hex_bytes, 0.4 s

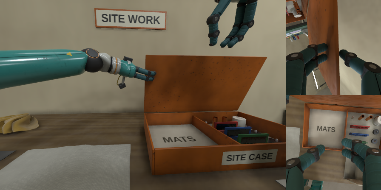R 225 -116 295, -8 94 33, 98 1 21, 32, tips 0 -25 146, 12 24 147, -12 24 147. L 32 -33 445, 83 13 54, -46 -38 80, 22, tips 0 20 145, 12 -19 147, -12 -19 147. Base. Head -12 8. Camera 246, 0 14 99, 100 0 0

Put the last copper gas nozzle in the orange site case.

800800800800800800BED8008008008008008008008008008057CB7E68047FD856D5B8008008008008008008008077F4800800800800800
